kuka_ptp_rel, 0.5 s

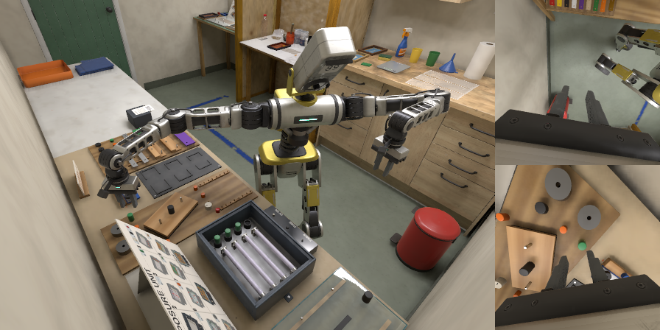R joints 96 96 -97 56 -89 89 -28, 252 -716 102, 1 1 -100, -19 -98 -2, 35. L joints 121 64 -104 129 -71 92 -5, 323 231 203, 0 -1 -100, -93 -37 0, 32. Torso joints 385. Base. Camera 1036 -410 888, -76 14 -64, 17 99 1

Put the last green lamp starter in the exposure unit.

R: PTP_REL {A1 -1.66, A2 -1.33, A3 -2.04, A4 -2.86, A5 1.95, A6 -2.49, A7 -1.18}
